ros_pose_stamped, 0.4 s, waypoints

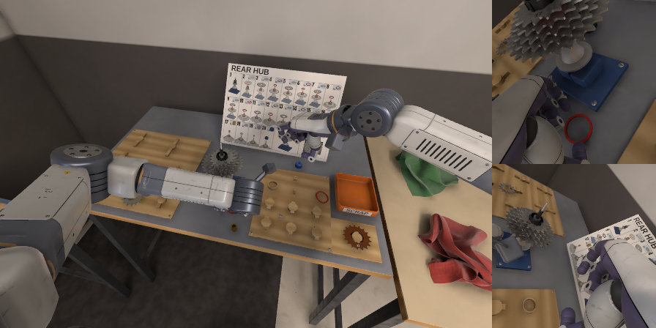R 590 -2 198, 11 18 -98, 48 85 21, 30, tips 16 16 107, 16 78 108, 6 43 74, -10 40 66, -22 39 60. L 510 143 11, 17 -13 -98, -49 -87 3, 28, tips 16 -17 106, 16 -76 108, 6 -44 74, -10 -40 66, -21 -39 60. Base. Head 13 45. Camera 129 19 596, 68 16 -71, 23 -97 0
right_pose: {position: {x: 0.5903, y: -0.0017, z: 0.1979}, orientation: {x: 0.255, y: 0.961, z: 0.102, w: 0.028}}
right_gripper: {position: 0.0297}
right_thumb: {thumb_x: 0.0159, thumb_y: 0.0158, thumb_z: 0.1071}
right_index: {index_x: 0.0161, index_y: 0.0780, index_z: 0.1080}
right_middle: {middle_x: 0.0062, middle_y: 0.0431, middle_z: 0.0737}
right_ring: {ring_x: -0.0098, ring_y: 0.0405, ring_z: 0.0662}
right_little: {little_x: -0.0215, little_y: 0.0393, little_z: 0.0595}
left_pose: {position: {x: 0.5097, y: 0.1429, z: 0.0112}, orientation: {x: 0.962, y: -0.253, z: 0.099, w: 0.040}}
left_gripper: {position: 0.0276}
left_thumb: {thumb_x: 0.0162, thumb_y: -0.0174, thumb_z: 0.1064}
left_index: {index_x: 0.0160, index_y: -0.0764, index_z: 0.1080}
left_middle: {middle_x: 0.0064, middle_y: -0.0437, middle_z: 0.0744}
left_ring: {ring_x: -0.0101, ring_y: -0.0403, ring_z: 0.0662}
left_little: {little_x: -0.0210, little_y: -0.0389, little_z: 0.0598}
base: {forward: 0.0000, left: 0.0000, turn_left: 0.000}
head: {pan: 0.229, tilt: 0.792}

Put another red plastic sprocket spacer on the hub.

right_pose: {position: {x: 0.5901, y: -0.0020, z: 0.1980}, orientation: {x: 0.255, y: 0.961, z: 0.102, w: 0.028}}
right_gripper: {position: 0.0298}
right_thumb: {thumb_x: 0.0160, thumb_y: 0.0157, thumb_z: 0.1071}
right_index: {index_x: 0.0161, index_y: 0.0781, index_z: 0.1080}
right_middle: {middle_x: 0.0062, middle_y: 0.0437, middle_z: 0.0729}
right_ring: {ring_x: -0.0099, ring_y: 0.0405, ring_z: 0.0663}
right_little: {little_x: -0.0210, little_y: 0.0394, little_z: 0.0590}
left_pose: {position: {x: 0.5135, y: 0.1469, z: -0.0090}, orientation: {x: 0.961, y: -0.253, z: 0.100, w: 0.040}}
left_gripper: {position: 0.0278}
left_thumb: {thumb_x: 0.0156, thumb_y: -0.0171, thumb_z: 0.1067}
left_index: {index_x: 0.0157, index_y: -0.0765, index_z: 0.1080}
left_middle: {middle_x: 0.0064, middle_y: -0.0437, middle_z: 0.0747}
left_ring: {ring_x: -0.0102, ring_y: -0.0404, ring_z: 0.0666}
left_little: {little_x: -0.0207, little_y: -0.0389, little_z: 0.0598}
